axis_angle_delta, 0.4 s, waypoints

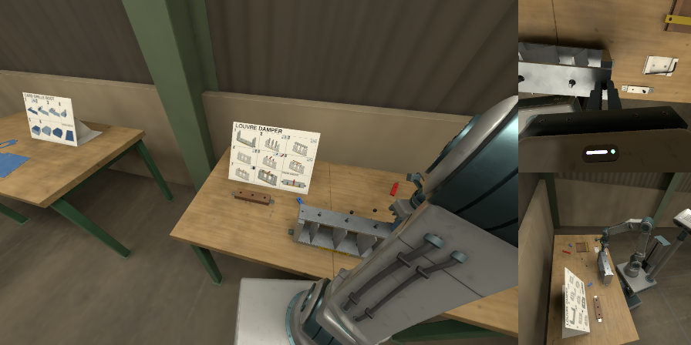R 289 -268 178, 0 0 -100, -4 -100 0, 8. Base. Camera 6 153 680, 72 3 -69, 4 -100 0

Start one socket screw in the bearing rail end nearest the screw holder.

position: 0.0 0.1 -0.1; rotation: 0.00 0.00 -1.00 53.5; gripper: 0.0
base: 0.0 0.0 0.0
